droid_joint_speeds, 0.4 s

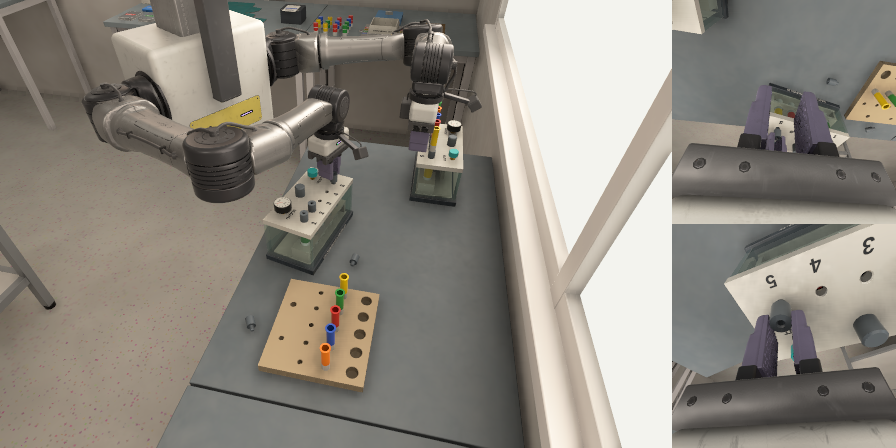R joints 97 4 -94 111 -85 84 -81, 351 90 157, 0 0 -100, 14 -99 0, 17. L joints 97 42 -81 101 98 -103 -91, 520 200 259, 0 0 -100, 48 -88 0, 26. Torso joints 320. Base. Camera 928 -518 739, -50 55 -67, 74 68 1

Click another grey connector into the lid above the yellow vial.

[-0.04, 0.03, 0.01, 0.02, -0.03, 0.02, -0.72, 1.00, 0.00, 0.00, 0.00, 0.00, 0.00, 0.00, 0.00, 0.73, 0.000, 0.000, 0.000, 0.000]
